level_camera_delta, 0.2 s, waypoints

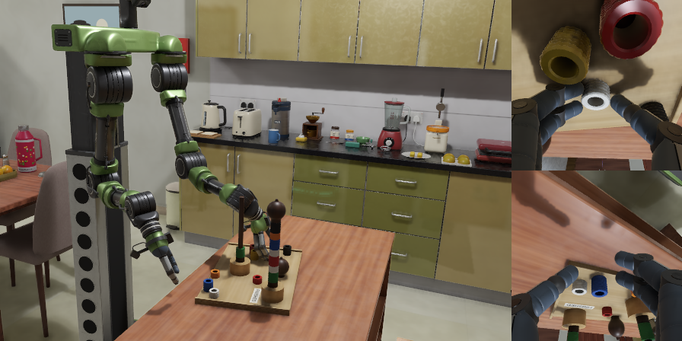R -227 671 1282, 38 92 11, -29 0 96, 38, tips 0 -28 145, 12 27 147, -12 27 146. L 75 711 1541, 34 92 -20, 50 0 87, 28, tips 0 23 145, 12 -22 147, -12 -22 147. Camera 1547, 1 25 97, 100 -3 0

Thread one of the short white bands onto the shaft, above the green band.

R500500500500500500499t500500501i500499500m500500500 L500501501500500500482t500496500i500504500m500504500
